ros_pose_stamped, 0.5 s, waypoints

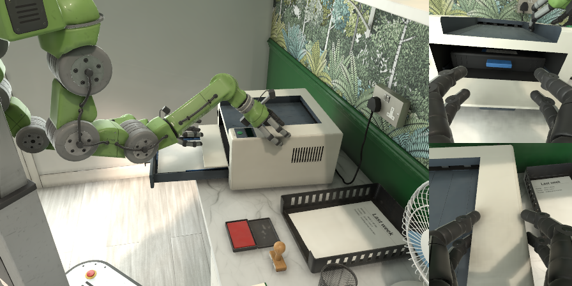R 577 -481 212, 48 -58 -66, -77 -64 0, 54, tips 19 -35 146, 18 36 147, -18 42 147, -18 -43 146. L 525 -183 139, 63 -77 -13, -77 -64 5, 92, tips 18 54 147, 18 -54 147, -18 -54 147, -18 54 147. Camera -368 -858 791, 70 47 -53, 56 -83 0
right_pose: {position: {x: 0.5766, y: -0.4810, z: 0.2118}, orientation: {x: 0.825, y: -0.388, z: 0.372, w: 0.174}}
right_gripper: {position: 0.0544}
right_thumb: {thumb_x: 0.0185, thumb_y: -0.0347, thumb_z: 0.1462}
right_index: {index_x: 0.0184, index_y: 0.0357, index_z: 0.1466}
right_middle: {middle_x: -0.0184, middle_y: 0.0415, middle_z: 0.1467}
right_ring: {ring_x: -0.0184, ring_y: -0.0427, ring_z: 0.1463}
left_pose: {position: {x: 0.5250, y: -0.1830, z: 0.1392}, orientation: {x: 0.688, y: -0.304, z: 0.588, w: 0.298}}
left_gripper: {position: 0.0919}
left_thumb: {thumb_x: 0.0181, thumb_y: 0.0540, thumb_z: 0.1466}
left_index: {index_x: 0.0184, index_y: -0.0539, index_z: 0.1468}
left_middle: {middle_x: -0.0184, middle_y: -0.0536, middle_z: 0.1467}
left_ring: {ring_x: -0.0184, ring_y: 0.0541, ring_z: 0.1465}

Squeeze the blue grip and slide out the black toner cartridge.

right_pose: {position: {x: 0.5775, y: -0.4796, z: 0.2065}, orientation: {x: 0.827, y: -0.388, z: 0.368, w: 0.172}}
right_gripper: {position: 0.0396}
right_thumb: {thumb_x: 0.0185, thumb_y: -0.0246, thumb_z: 0.1443}
right_index: {index_x: 0.0184, index_y: 0.0107, index_z: 0.1406}
right_middle: {middle_x: -0.0184, middle_y: 0.0165, middle_z: 0.1426}
right_ring: {ring_x: -0.0184, ring_y: -0.0157, ring_z: 0.1422}
left_pose: {position: {x: 0.5300, y: -0.1879, z: 0.1390}, orientation: {x: 0.679, y: -0.319, z: 0.598, w: 0.281}}
left_gripper: {position: 0.0921}
left_thumb: {thumb_x: 0.0182, thumb_y: 0.0538, thumb_z: 0.1465}
left_index: {index_x: 0.0184, index_y: -0.0545, index_z: 0.1466}
left_middle: {middle_x: -0.0184, middle_y: -0.0547, middle_z: 0.1466}
left_ring: {ring_x: -0.0184, ring_y: 0.0544, ring_z: 0.1465}
